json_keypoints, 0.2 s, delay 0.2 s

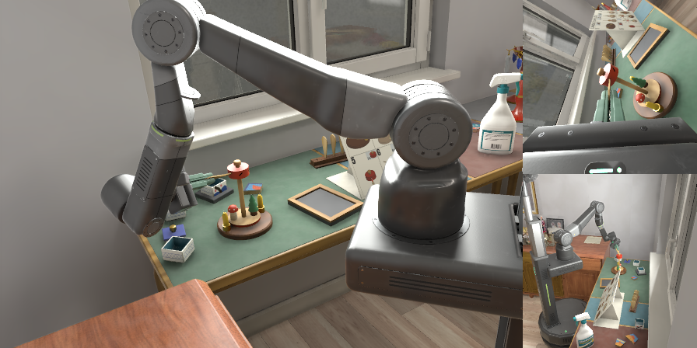R 540 -95 175, -32 -92 -24, -46 37 -80, 2. Base. Camera 30 753 645, 36 -83 -43, -93 -36 -9
{"arm": {"points": [578.7, 15.2, 204.7, 545.5, -98.8, 184.2, 535.4, -90.6, 166.7]}, "base": [0.0, 0.0, 0.000]}

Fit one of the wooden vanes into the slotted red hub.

{"arm": {"points": [576.2, 8.0, 206.9, 542.4, -105.1, 183.1, 533.1, -97.2, 167.2]}, "base": [-0.1, 0.1, 0.000]}
